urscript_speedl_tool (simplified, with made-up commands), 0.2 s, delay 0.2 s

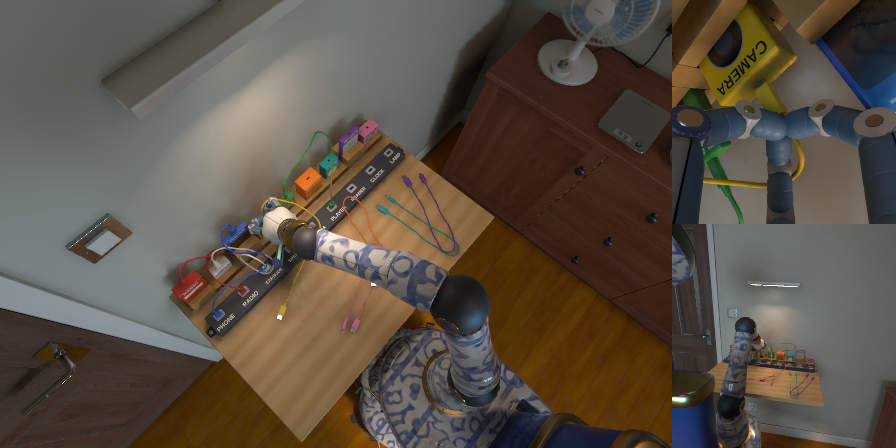R -186 949 418, -53 66 52, -65 -72 25, 0, tips 0 -6 132, 6 4 134, -10 1 135. Base. Camera 1052, 0 92 39, 100 0 0

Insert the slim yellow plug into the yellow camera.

speedl(in_tool([0.000, 0.000, 0.000, 0.00, 0.00, 0.00]), a=5)
rq_move(213)
set_thumb([0.000, 0.000, 0.000])
set_index([0.000, 0.000, 0.000])
set_middle([0.000, 0.000, 0.000])
set_base([0.000, 0.000, 0.00])
